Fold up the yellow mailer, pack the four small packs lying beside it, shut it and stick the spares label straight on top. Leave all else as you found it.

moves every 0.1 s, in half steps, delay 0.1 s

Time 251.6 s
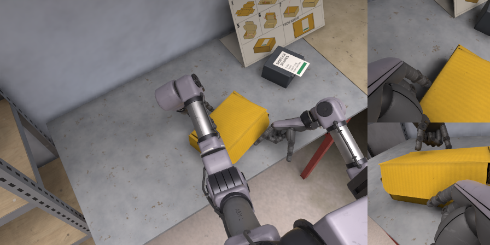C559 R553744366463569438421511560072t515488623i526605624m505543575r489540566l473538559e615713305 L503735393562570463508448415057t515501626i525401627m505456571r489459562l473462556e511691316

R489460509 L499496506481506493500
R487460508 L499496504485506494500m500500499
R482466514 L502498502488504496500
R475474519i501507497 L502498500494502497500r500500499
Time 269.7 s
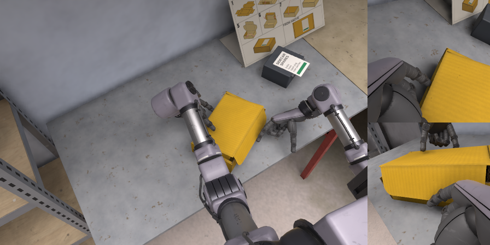C559 R557745372475569432411511544072t515488623i526605624m505543575r489540566l473538559e616711319 L503736392567568470507454412056t513498626i526398625m505456574r489460566l473462559e508693313

R487462504i500498501 L495494491476482487500
R485466506i500497501 L496496487477476489500i499505501
R481470509i500497501 L496496485481472491500
R476478513i500498501 L500496488487478494500
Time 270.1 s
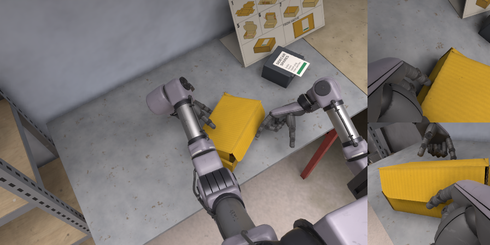C559 R553736374474569432411511545068t515488623i525598626m505543575r489540566l473538559e612710321 L502734391577555469514437423064t515507625i526399625m505456574r489460566l473462559e505692313

R470486516i500499501 L499498490493484495500i499504501
R467494520 L501500496
R467496520 L500502498500498500500i499505502
R478498513 L502500500
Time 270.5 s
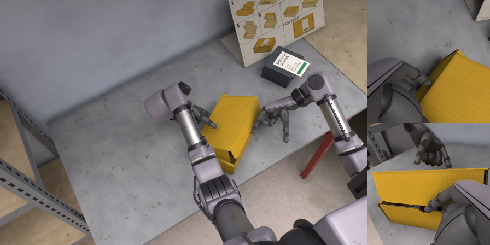C559 R548734377475569432411511544065t515488623i525592628m505543575r489540566l473538559e606709324 L502733389582552475520433428065t515507625i525399625m505456574r489460566l473462559e506694311

R491500507i501505498
Ri501507498
Ri501508498 Li499505501
Li499505500
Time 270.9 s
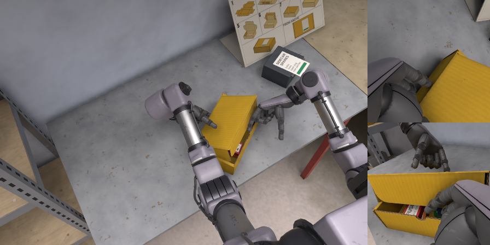C559 R546734378475569432411511544066t515488623i525594627m505543575r489540566l473538559e605708325 L502733389581552475521434428064t515507625i525400626m505456574r489460566l473462559e506694311

hold
hold
hold
Ri500503499
hold
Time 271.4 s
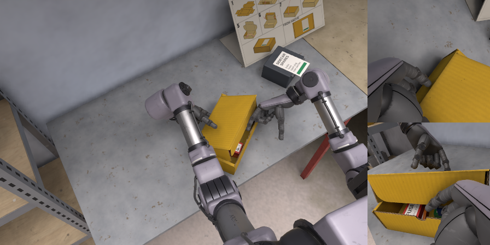C559 R546734378474569432411511544067t515488623i525595626m505543575r489540566l473538559e605708325 L502733389581552475521433428064t515507625i525400625m505456574r489460566l473462559e506694311

hold
hold
Ri500503500
Ri500502500
hold
Li499504502
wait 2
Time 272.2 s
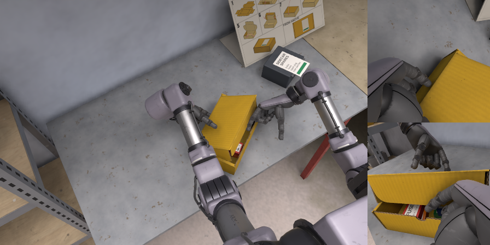C559 R546734378474569432411510544066t515488623i525595627m505543575r489540566l473538559e605708325 L502733389581552475521433428064t515507625i525400626m505456574r489460566l473462559e506694311

hold
hold
Ri500503499
hold
Li499504500
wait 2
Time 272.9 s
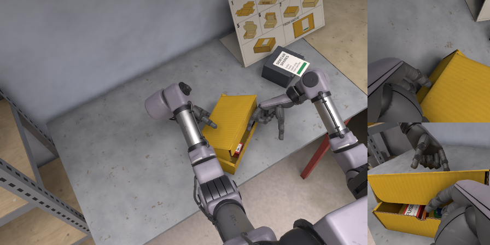C559 R546734378474569432411510544066t515488623i525594627m505543575r489540566l473538559e605708325 L502733389581553475521434428064t515507625i525400626m505456574r489460566l473462559e506694311

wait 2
Ri500503500
L502500500
Ri500502500
Li499503501
Ri500503499
hold
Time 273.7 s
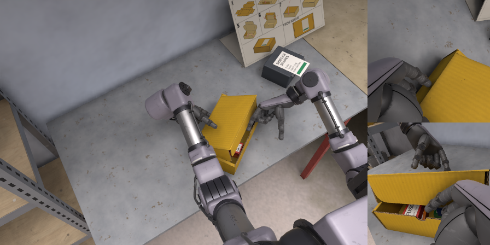C559 R546734378474569432411511544066t515488623i525594627m505543575r489540566l473538559e605708325 L502733389581552475521433428064t515507625i525400625m505456574r489460566l473462559e506694311

Ri500504499
hold
Ri500505499
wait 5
Ri500505499
hold
hold
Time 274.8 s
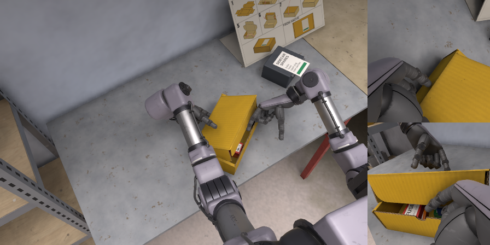C559 R546734378474569432411511544067t515488623i525595627m505543575r489540566l473538559e605708325 L502733389581552475521434428064t515507625i525400626m505456574r489460566l473462559e506694311

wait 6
Ri500505498
hold
hold
Ri500504499
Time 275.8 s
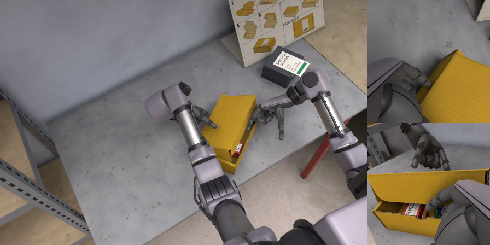C559 R546734378475569432411511544068t515488623i525597626m505543575r489540566l473538559e605708325 L502733389581552475521434428064t515507625i525400626m505456574r489460566l473462559e506694311

Ri500503500
Ri500502500
Ri500501500
Ri500501500
Ri500501500
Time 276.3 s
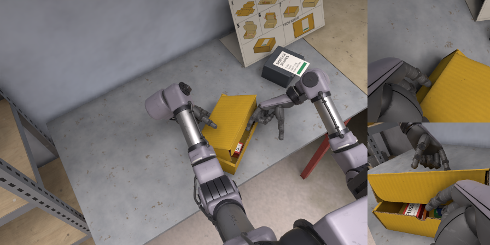C559 R546734378474569432411511544067t515488623i525597626m505543575r489540566l473538559e605708325 L502733389581552475521434428064t515507625i525400626m505456574r489460566l473462559e506694311

Ri500501500
hold
R500500500
hold
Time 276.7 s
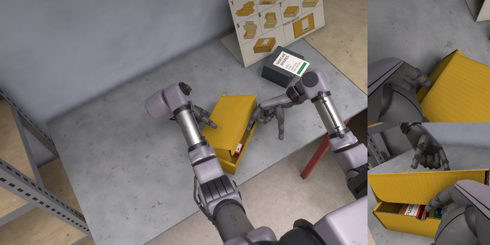C559 R546734378474569432411511544067t515488623i525595627m505543575r489540566l473538559e605708325 L502733389581552475521434428064t515507625i525400626m505456574r489460566l473462559e506694311

Ri500503499
Ri500504499
hold
hold
Ri500504499
Ri500504499
Ri500505499
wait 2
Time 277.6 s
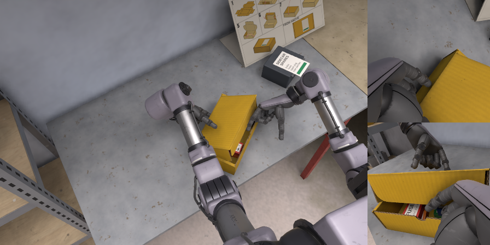C559 R546734378474569432411511544067t515488623i525596627m505543575r489540566l473538559e605708325 L502733389581552475521434428064t515507625i525400626m505456574r489460566l473462559e506694311

hold
hold
L504506499505502509500
R500502500i500505498 L508512497510502517500
R500504500 L511518495508502515500i500502501
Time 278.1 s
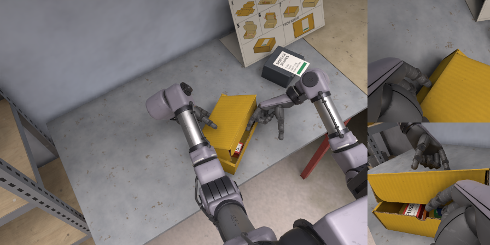C559 R546734378474569432411511544067t515488623i525596627m505543575r489540566l473538559e605708325 L502734389578558476524437426063t515507625i525401626m505456574r489460566l473462559e508695310

R502506500 L506524497503500508500
R502504498 L504528499501502506500
R506502497i500504499 L506528497501502504500
R505502497i500503500 L505522495
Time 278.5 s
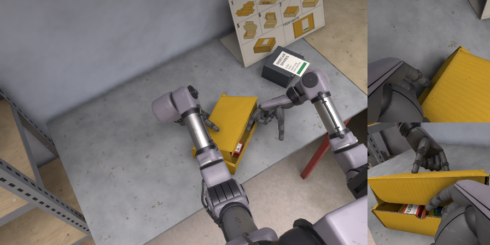C559 R546735378474569432411511544068t515488623i525597626m505543575r489540566l473538559e606708325 L503738389575562477527440425070t518513623i525401626m505456574r489460566l473462559e511696309

Ri500502500 L505514495502500502500t497492502
Ri500501500 Lt496490502i500501500
Lt495488503
L503508496t494487503
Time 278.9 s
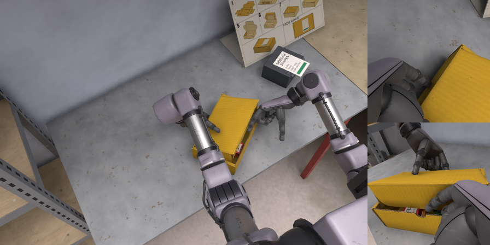C559 R547735378474569432411511545066t515488623i525595627m505543575r489540566l473538559e606709324 L503739389575563478528440425071t518514622i525400626m505456574r489460566l473462559e511697309

Lt494486503
Lt494485503
Ri500504499 Lt494484503
Lt494484503
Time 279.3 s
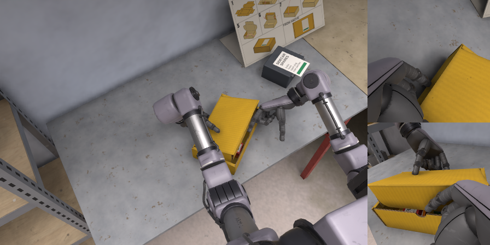C559 R547735378474569432411511545066t515488623i525594627m505543575r489540566l473538559e606709324 L503739389575563478528440425069t517512623i525400626m505456574r489460566l473462559e511696309

Ri500505499 Lt494483503
Lt494482503
Lt494482503
Ri501506498 Lt494482503
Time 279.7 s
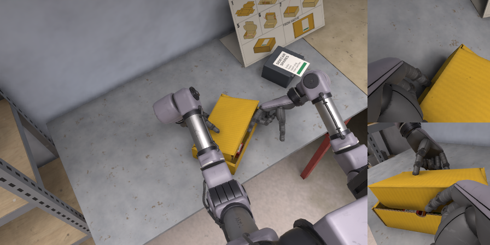C559 R547735378475569432411511545066t515488623i525595627m505543575r489540566l473538559e606709324 L503739389575563478528440425068t515510623i525399626m505456574r489460566l473462559e511696309

Lt495482503i500503501
Lt495481503
R500498500 L505510495506500501500
R504498499 L507508493516494504500
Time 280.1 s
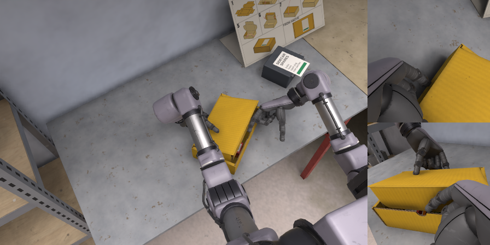C559 R547735378474569432411511545067t515488623i525595626m505543575r489540566l473538559e606709324 L502739389575563478528440425066t515509624i526398626m505456574r489460566l473462559e511697308

R509496495 L509506491525490505500t495482503i500504501
R517494490 L511506493525494507500i500505501
R524490487i500504499 L509508495521502509500
R528482484502502500500i500502500 L510510497517504508500
